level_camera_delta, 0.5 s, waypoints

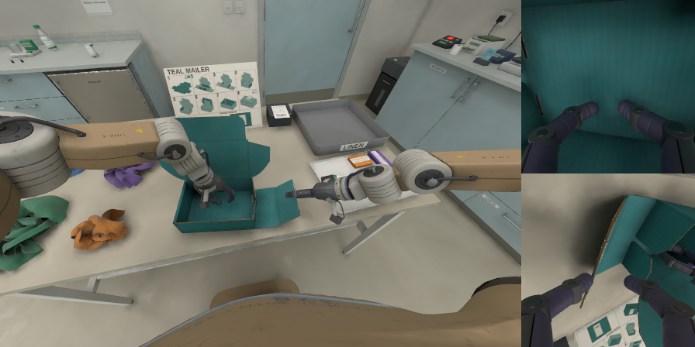R 109 472 300, -64 70 32, -77 -55 -33, 33, tips 0 -24 146, 0 25 147. L -132 537 319, 21 98 7, -97 21 -9, 20, tips 0 18 146, 0 -18 146. Base. Head -10 50. Camera 559, 0 77 64, 100 0 0

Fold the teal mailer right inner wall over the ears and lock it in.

R540551506500500500489t500504499i500494499 L501502499500500500501t500500501i500499500 B500500500
